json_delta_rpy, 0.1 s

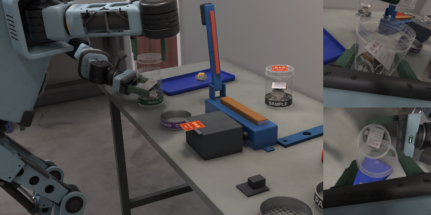R 405 -235 159, 0 0 -100, -66 75 0, 87. L 389 -258 54, 53 -82 -21, -84 -54 1, 81. Base. Camera -311 -1431 527, 49 79 -37, 83 -55 -6

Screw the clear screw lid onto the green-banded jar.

{"right": {"position": {"x": -4.6, "y": -4.9, "z": -4.4}, "rotation": {"roll": -0.1, "pitch": 0.1, "yaw": 2.2}, "grip": 0.76}, "left": {"grip": 0.68}}
